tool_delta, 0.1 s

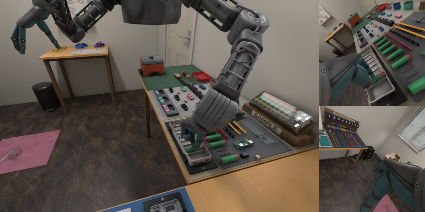R -456 119 611, 0 100 0, -69 0 -73, 96, tips 15 -12 123, 21 106 124, 4 106 125, -13 107 122. L 118 396 371, 3 99 -12, 27 -12 -96, 0, tips 16 -41 123, 17 -53 124, 6 -43 73, -10 -40 65. Base. Camera 431, 0 53 85, 100 0 0

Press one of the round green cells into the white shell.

R500500500 L500499513500500500500t500500500i500503499m500500498r500499499 B500500500
